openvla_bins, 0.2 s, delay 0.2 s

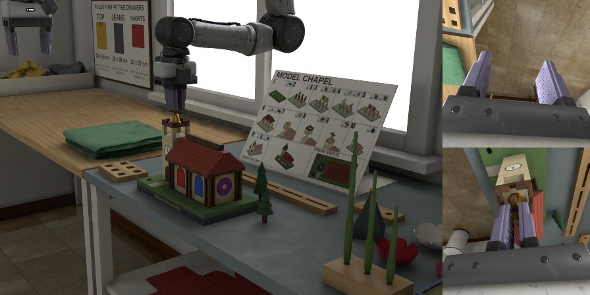R -112 -106 1320, -1 96 26, 80 -15 58, 11. L -434 -223 1221, -1 97 25, -80 15 -58, 62. Base. Camera 459, 1 -97 -26

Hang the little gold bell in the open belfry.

128 138 130 128 128 128 0 128 128 128 128 128 128 167 128 128 128
